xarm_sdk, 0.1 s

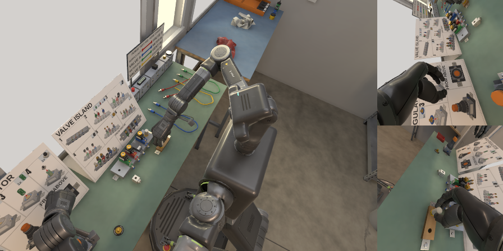R 335 -103 52, 0 0 -100, 23 97 0, 11, tips 15 34 124, 24 60 125, 7 60 125, -10 40 59, -21 40 54. L 450 394 220, 45 18 -88, -35 94 1, 21, tips 15 -29 124, 24 -65 125, 7 -65 125, -10 -40 66, -21 -39 60. Base. Camera 92 487 1065, 14 -59 -79, -89 -43 17
right.set_servo_cartesian([334.5, -102.7, 52.2, 180.0, 0.0, 166.8])
right.set_gripper_position(95)
right.move_thumb(15.4, 34.1, 123.9)
right.move_index(24.3, 60.2, 125.4)
right.move_middle(6.6, 59.6, 125.3)
right.move_ring(-9.8, 40.2, 59.5)
right.move_little(-21.1, 39.6, 54.2)
left.set_servo_cartesian([450.4, 394.1, 219.6, 179.1, 28.7, -160.2])
left.set_gripper_position(187)
left.move_thumb(15.3, -28.6, 124.5)
left.move_index(24.3, -64.5, 125.1)
left.move_middle(6.6, -65.1, 125.4)
left.move_ring(-10.0, -40.3, 66.1)
left.move_little(-21.4, -39.3, 59.6)
base.move(0.0, 0.0, 0.0)

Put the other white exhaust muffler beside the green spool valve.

right.set_servo_cartesian([334.4, -102.7, 58.1, 180.0, 0.0, 166.8])
right.set_gripper_position(0)
right.move_thumb(16.4, 49.1, 119.0)
right.move_index(22.6, 51.9, 122.7)
right.move_middle(6.2, 51.9, 121.4)
right.move_ring(-10.0, 40.8, 57.7)
right.move_little(-20.9, 40.1, 53.2)
left.set_servo_cartesian([450.3, 394.0, 219.6, 179.0, 28.7, -160.2])
left.set_gripper_position(186)
left.move_thumb(16.0, -28.7, 124.5)
left.move_index(24.3, -64.9, 125.4)
left.move_middle(5.8, -64.4, 125.7)
left.move_ring(-10.1, -40.0, 65.7)
left.move_little(-21.2, -39.3, 59.7)
